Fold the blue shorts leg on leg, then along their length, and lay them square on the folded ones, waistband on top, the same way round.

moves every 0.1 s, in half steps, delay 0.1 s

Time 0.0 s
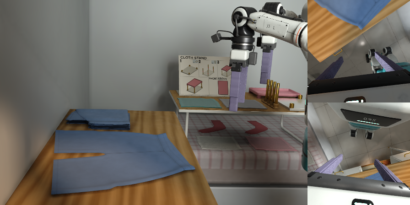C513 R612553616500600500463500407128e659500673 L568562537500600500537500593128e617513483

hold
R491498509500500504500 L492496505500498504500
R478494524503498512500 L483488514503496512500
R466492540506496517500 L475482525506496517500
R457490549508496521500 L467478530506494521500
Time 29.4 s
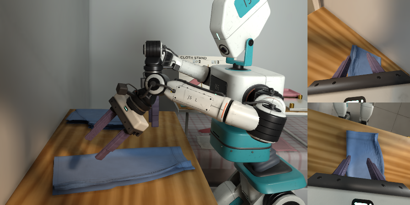C513 R503592580505600495513495401064e509539657 L460592511434575507447447566064e574560483

R478512500497528492503 L511512513497480488503
R478512500497528492500 L513512513497480488500
R478512500495530492500 L514512515499478488500e473484513
R476512503495530492500 L514514515499476488500
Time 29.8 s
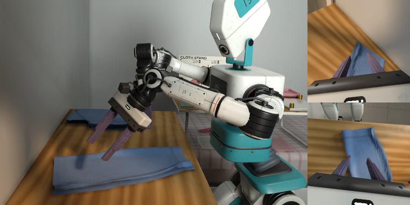C513 R499594581509599491492492401067e508541659 L463594513440580496433453558066e569558484

R474512503495530492500 L516512514497476488500
R476512499495532490500 L516514514497478486500
R476512499495532490500 L516514516497478486500
R474512501495532490500 L516514516497476486500
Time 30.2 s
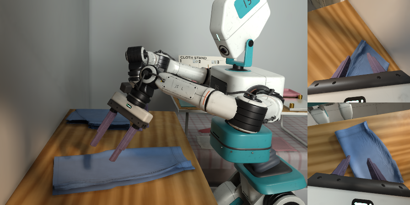C513 R493597581514598484465490407067e506545662 L467598517451586483418462544067e560555489

R474514501495532492500 L516512516499474486500
R474514501495534492500 L516512516499476486500
R472512501495534490503 L518512516497476486503
R474512501495532490500 L518512516497476486500
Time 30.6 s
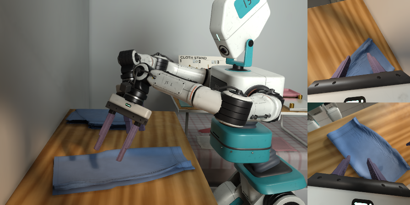C513 R487600581515596477442490420067e505548665 L470600521465590473408472528067e552553495

R474512499495530492500 L516512518497478486500
R474512501495530492500e498504514 L516512516497478488500
R474512501495530492500 L516512516499478488500
R476510501495530492500 L516512516499478488500e475490527
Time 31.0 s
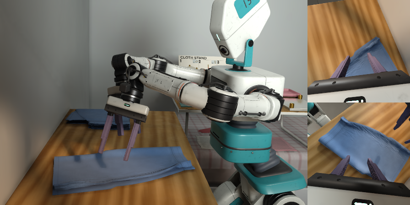C513 R481603581515594470424492436070e504550668 L474603524479592466402482511070e545552501

R478510500495528492500 L516510516497478488500e479482526
R478510500495526492500 L516508514497480490500e481478526
R478510500495524492500 L514510515499482490500e483478526
R480510500497524494500 L511508513499484490500e485478526
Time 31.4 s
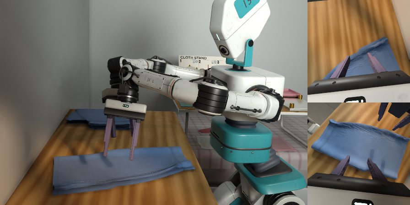C513 R477605581514592464413494452070e504552670 L477605527491592462401489497070e541549505

R482508500497522494500 L511508513499484490500e487478526
R484506500497520494500 L511506513499484492500e486484524
R484508500498518496500 L509506511497486492500e488490521
R484506500498516496500 L509506509497488494500e490490519
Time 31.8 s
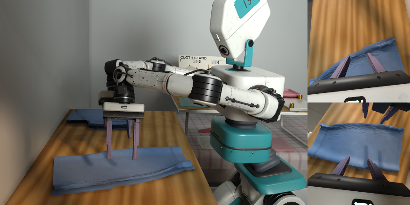C513 R473607581512591460405498468070e503553672 L480607530502592461401496485070e538545511

R488506501498514496500 L509504509499490494500e492494515
R492502501498508498500 L505502506e495496509
hold
hold
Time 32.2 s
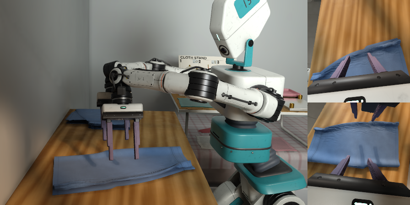C513 R470608581510590457403500477070e503554673 L481608532509591460403500477070e536543515

hold
R502518498 L500518500
R502536498 L500536502
R502544496 L498546502
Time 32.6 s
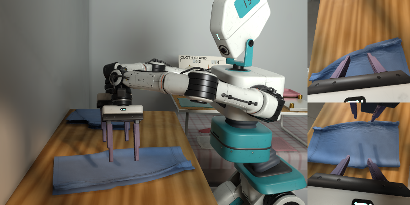C513 R470612581510590457403500477070e503556673 L481612532509591460403500478070e535545514

R500540496 L498542504
R500532498 L500532502
R500524500 L500524500
R500520500 L500520500
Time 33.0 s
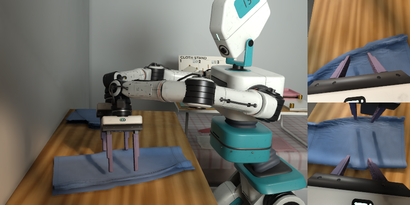C513 R470618580510590457403500477070e503559673 L481618533509591460403500478070e535548514

R500520500 L500518500
R500520500 L500518500
R500518500 L500518500
L500512500
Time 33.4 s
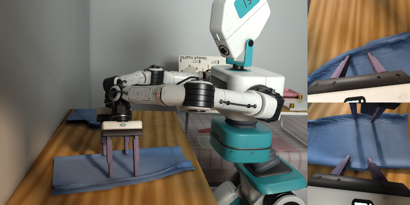C513 R470623580510590457403500477070e503561673 L481623533509591460403500478070e534550514

R500506500
R500506500
hold
R500506500500500500494 L500506500500500500495
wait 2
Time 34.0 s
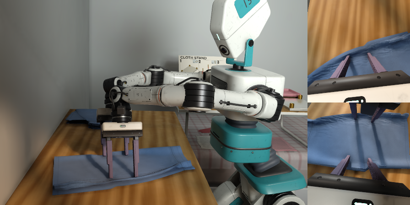C513 R470623580510590457403499477070e503562674 L481623533509591460403499478070e534551514

hold
hold
hold
R500506500502500500495 L500506500500500500495
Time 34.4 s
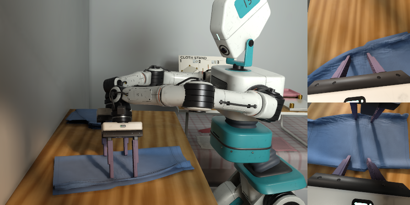C513 R470623580510590457403500477065e503562674 L481623533509591460403500478065e534551514

hold
hold
R500506500500500500495 L500506500502500500494
hold
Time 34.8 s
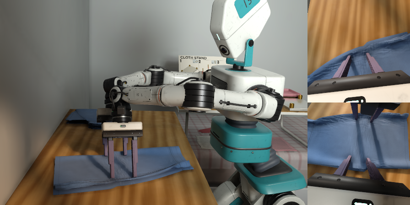C513 R470623580510590457403500477055e503562673 L481623533509591460403500478055e534551514

hold
R500506500502500500494 L500506500500500500495
hold
hold
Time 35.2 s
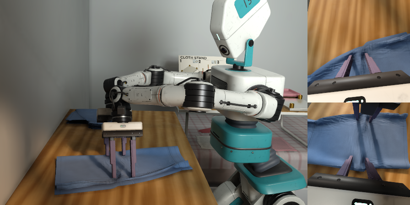C513 R470623580510590457403500477049e503562673 L481623533509591460403500477050e534551514

R498506502500500500495 L498506500500500500494
hold
R500506500
R500506500502500500495 L500506498500500500495
